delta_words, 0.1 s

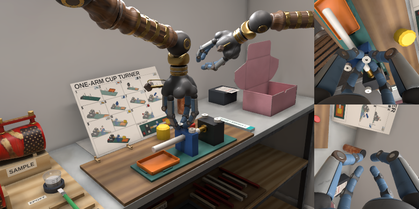R 194 225 1224, -66 57 48, 2 -63 78, 34, tips 0 -27 179, 26 0 178, 0 27 179, -26 0 178. L 62 390 938, -1 100 0, -82 -1 57, 21, tips 0 20 179, 21 -1 179, 0 -21 179, -20 0 178. Base. Camera 515, -2 32 95, 100 5 0

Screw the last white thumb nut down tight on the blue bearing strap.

R right 0 close 1t500500500i500500500m500500500r500500500 L right 0 cw 26 tipright 1 close 15t500498499i498501499m501502499r502499500 B500500500
